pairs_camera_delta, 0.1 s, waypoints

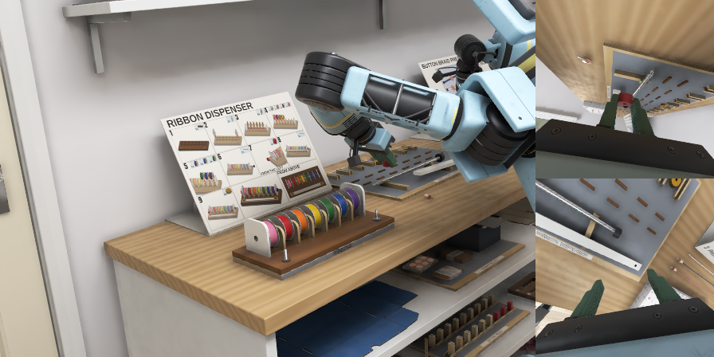R 572 -167 1804, 12 88 46, 4 -47 88, 76. L 305 -47 1611, 57 50 65, -68 -15 72, 23. Base. Camera 523, -8 -96 -28

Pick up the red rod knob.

R: position x=+1 y=+0 z=+0 | L: position x=-6 y=-14 z=-8 rotation rx=-0.2 ry=+0.4 rz=+0.6 grip=-11 | base forward=+0 left=+0 turn_left=+0.0
